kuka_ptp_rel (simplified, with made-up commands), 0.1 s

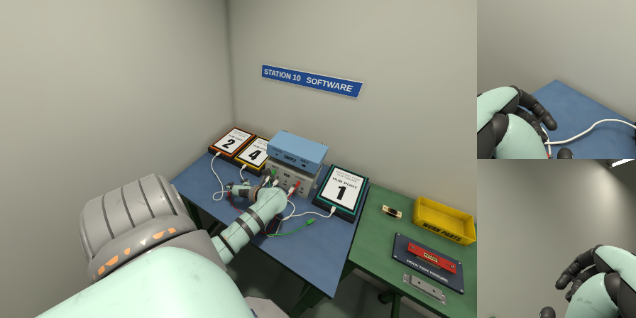R joints 14 49 -35 132 -6 -79 140, 474 -218 258, 77 34 -54, 61 -63 48, 14, tips 14 21 91, 14 58 91, 5 36 63. L joints 2 6 7 98 73 127 -62, 320 490 92, 39 80 -45, 91 -40 8, 14, tips 14 -21 90, 14 -58 91, 6 -36 63. Torso joints 336. Base. Head 55 42. Camera 62 68 672, 40 62 -68, 82 -57 -4

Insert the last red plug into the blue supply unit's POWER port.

R: PTP_REL {A1 0.00, A2 -0.02, A3 -0.06, A4 -0.14, A5 -0.11, A6 0.11, A7 0.05}
R: GRIP(13.5)
L: PTP_REL {A1 -0.32, A2 0.75, A3 0.42, A4 -0.54, A5 1.48, A6 3.32, A7 -4.52}
L: GRIP(14.1)
